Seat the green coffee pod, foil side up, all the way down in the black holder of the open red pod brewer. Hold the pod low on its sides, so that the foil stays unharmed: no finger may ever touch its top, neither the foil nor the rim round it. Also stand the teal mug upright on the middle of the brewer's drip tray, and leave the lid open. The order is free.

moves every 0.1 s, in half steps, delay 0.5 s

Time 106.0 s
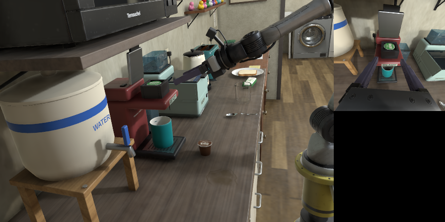C523 R509562463418542540544500590066e629512439

hold
hold
hold
hold
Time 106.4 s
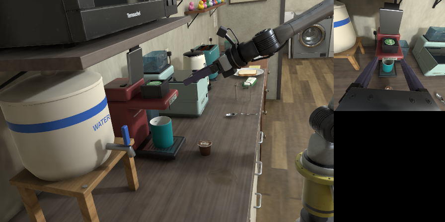C523 R513562461419543540544500590066e633513439

hold
hold
hold
hold
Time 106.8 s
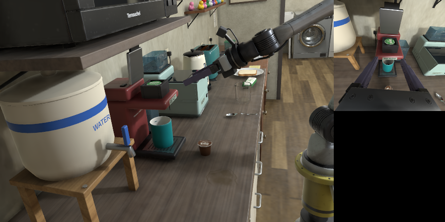C523 R513562461419543540544500590066e633513439

hold
hold
hold
hold
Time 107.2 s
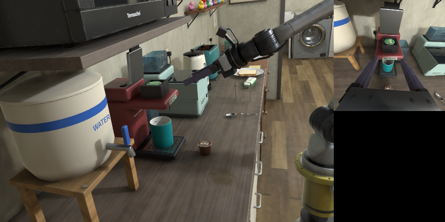C523 R513562461419543540544500590066e633513439

hold
hold
hold
hold
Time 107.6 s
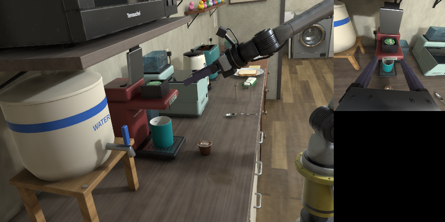C523 R513562461419543540544500590066e633513439

hold
hold
hold
hold
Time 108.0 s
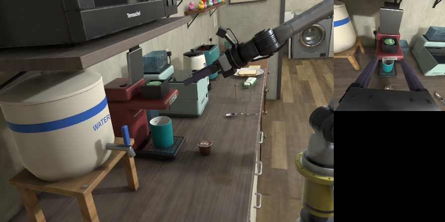C523 R513562461419543540544500590066e633513439

done
